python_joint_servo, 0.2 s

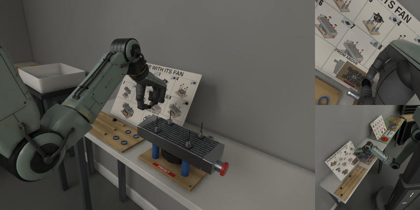R joints -63 7 117 -7 -87 10, 318 464 136, 1 2 -100, 62 79 2, 6, tips 22 37 129, 24 72 131, 8 54 78, -13 50 69. Torso joints 735. Base. Camera 384 -228 445, -5 92 -39, 100 7 4
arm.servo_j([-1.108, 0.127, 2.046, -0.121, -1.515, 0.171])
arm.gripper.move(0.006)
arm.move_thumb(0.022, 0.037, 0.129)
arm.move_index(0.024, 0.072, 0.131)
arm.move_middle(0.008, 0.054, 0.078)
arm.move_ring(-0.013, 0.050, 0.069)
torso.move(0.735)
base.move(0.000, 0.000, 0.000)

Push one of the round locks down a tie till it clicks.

arm.servo_j([-1.005, 0.147, 2.098, -0.069, -1.577, 0.085])
arm.gripper.move(0.000)
arm.move_thumb(0.023, 0.041, 0.127)
arm.move_index(0.025, 0.068, 0.129)
